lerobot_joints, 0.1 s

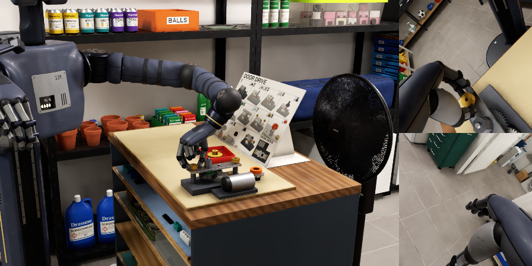R joints 3 113 15 121 97 -62 39, 454 -353 306, 0 0 -100, 100 0 0, 96, tips 15 -12 123, 21 106 124, 4 106 125, -13 107 122, -28 104 102. L joints 82 40 -86 77 121 -90 -97, 512 182 94, 1 -1 -100, 68 73 0, 18, tips 16 -29 124, 24 -61 125, 6 -62 125, -10 -43 56, -22 -41 51. Torso joints 663. Base. Camera 1283 -883 590, -55 78 -29, 82 58 0
{"right_j1.pos": 2.8, "right_j2.pos": 113.5, "right_j3.pos": 14.6, "right_j4.pos": 120.8, "right_j5.pos": 96.6, "right_j6.pos": -61.9, "right_j7.pos": 39.1, "right_grip.pos": 100, "right_thumb_x.pos": 14.9, "right_thumb_y.pos": -12.0, "right_thumb_z.pos": 123.1, "right_index_x.pos": 21.1, "right_index_y.pos": 105.6, "right_index_z.pos": 124.2, "right_middle_x.pos": 3.9, "right_middle_y.pos": 106.3, "right_middle_z.pos": 125.3, "right_ring_x.pos": -12.5, "right_ring_y.pos": 106.7, "right_ring_z.pos": 121.6, "right_little_x.pos": -28.2, "right_little_y.pos": 104.4, "right_little_z.pos": 102.2, "left_j1.pos": 81.8, "left_j2.pos": 39.8, "left_j3.pos": -86.3, "left_j4.pos": 77.1, "left_j5.pos": 121.0, "left_j6.pos": -90.4, "left_j7.pos": -96.8, "left_grip.pos": 19, "left_thumb_x.pos": 15.9, "left_thumb_y.pos": -28.6, "left_thumb_z.pos": 124.1, "left_index_x.pos": 24.1, "left_index_y.pos": -60.9, "left_index_z.pos": 124.9, "left_middle_x.pos": 5.8, "left_middle_y.pos": -62.4, "left_middle_z.pos": 125.3, "left_ring_x.pos": -9.7, "left_ring_y.pos": -43.2, "left_ring_z.pos": 55.7, "left_little_x.pos": -22.0, "left_little_y.pos": -41.4, "left_little_z.pos": 51.1, "t1.pos": 663.4, "forward.pos": 0.0, "left.pos": 0.0, "turn_left.pos": 0.0}

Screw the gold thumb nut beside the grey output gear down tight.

{"right_j1.pos": 2.9, "right_j2.pos": 113.3, "right_j3.pos": 14.5, "right_j4.pos": 120.9, "right_j5.pos": 96.5, "right_j6.pos": -61.9, "right_j7.pos": 39.1, "right_grip.pos": 100, "right_thumb_x.pos": 14.9, "right_thumb_y.pos": -12.0, "right_thumb_z.pos": 123.1, "right_index_x.pos": 21.1, "right_index_y.pos": 105.6, "right_index_z.pos": 124.3, "right_middle_x.pos": 3.9, "right_middle_y.pos": 106.3, "right_middle_z.pos": 125.3, "right_ring_x.pos": -12.6, "right_ring_y.pos": 106.7, "right_ring_z.pos": 121.6, "right_little_x.pos": -28.2, "right_little_y.pos": 104.3, "right_little_z.pos": 102.2, "left_j1.pos": 83.2, "left_j2.pos": 33.9, "left_j3.pos": -88.2, "left_j4.pos": 71.5, "left_j5.pos": 119.5, "left_j6.pos": -100.3, "left_j7.pos": -111.1, "left_grip.pos": 3, "left_thumb_x.pos": 15.3, "left_thumb_y.pos": -40.4, "left_thumb_z.pos": 121.0, "left_index_x.pos": 23.0, "left_index_y.pos": -55.2, "left_index_z.pos": 123.1, "left_middle_x.pos": 5.8, "left_middle_y.pos": -55.2, "left_middle_z.pos": 122.5, "left_ring_x.pos": -9.8, "left_ring_y.pos": -42.6, "left_ring_z.pos": 56.0, "left_little_x.pos": -21.5, "left_little_y.pos": -41.0, "left_little_z.pos": 51.4, "t1.pos": 664.0, "forward.pos": 0.1, "left.pos": -0.1, "turn_left.pos": 0.0}
